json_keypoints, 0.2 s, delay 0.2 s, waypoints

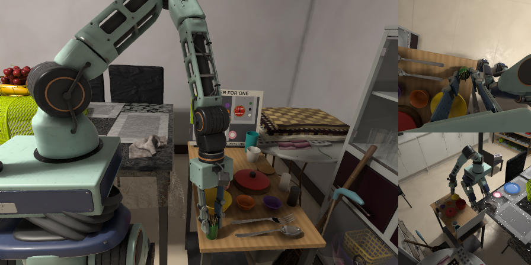R -43 -356 784, -16 -6 -99, -42 91 1, 29. Base. Camera -494 -247 1248, 91 -12 -41, -10 -99 6
{"arm": {"points": [-24.3, -348.1, 902.4, -32.9, -378.0, 783.9, -53.5, -333.8, 784.3]}, "base": [0.0, 0.0, 0.000]}

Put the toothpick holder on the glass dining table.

{"arm": {"points": [-23.4, -348.6, 914.3, -35.6, -372.2, 795.9, -50.8, -339.6, 796.4]}, "base": [-0.6, 0.0, 0.000]}
